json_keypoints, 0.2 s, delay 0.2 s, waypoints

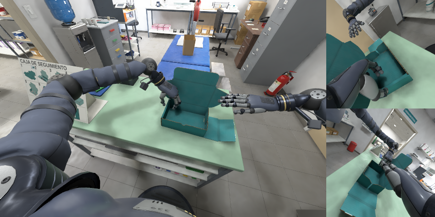R 509 -205 140, 1 38 -92, 3 92 38, 30, tips 56 104 74, 27 143 97, 4 154 102, -18 145 97, -40 123 85. L 528 107 97, 1 0 -100, 2 100 0, 42, tips 15 -18 124, 23 -75 126, 7 -75 125, -10 -40 69, -21 -39 60. Base. Head 16 49. Camera 124 23 536, 64 19 -75, 28 -96 0
{"right": {"points": [507.6, -251.0, 251.1, 508.0, -228.2, 130.7, 509.4, -182.2, 149.7], "thumb": [56.1, 103.8, 74.3], "index": [27.0, 143.5, 96.7], "middle": [4.5, 153.6, 102.1], "ring": [-17.9, 144.7, 97.2], "little": [-40.4, 123.1, 85.2]}, "left": {"points": [527.7, 107.3, 217.2, 529.1, 138.4, 97.2, 527.6, 76.3, 97.2], "thumb": [15.2, -18.1, 124.1], "index": [23.4, -75.0, 125.6], "middle": [6.7, -75.4, 125.1], "ring": [-10.4, -40.1, 68.5], "little": [-21.5, -39.4, 59.6]}, "base": [0.0, 0.0, 0.000], "head": [0.287, 0.847]}

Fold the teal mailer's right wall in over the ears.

{"right": {"points": [508.7, -251.2, 249.7, 508.8, -228.5, 129.2, 510.2, -182.4, 148.2], "thumb": [56.0, 103.7, 74.6], "index": [27.1, 143.5, 96.7], "middle": [4.4, 153.7, 102.0], "ring": [-17.9, 144.9, 96.8], "little": [-40.3, 123.1, 85.2]}, "left": {"points": [526.9, 52.8, 156.1, 528.2, 89.7, 37.7, 527.1, 27.0, 34.8], "thumb": [15.4, -17.4, 124.2], "index": [23.5, -73.6, 124.9], "middle": [6.8, -75.6, 125.1], "ring": [-10.4, -40.1, 67.0], "little": [-20.8, -39.4, 58.9]}}
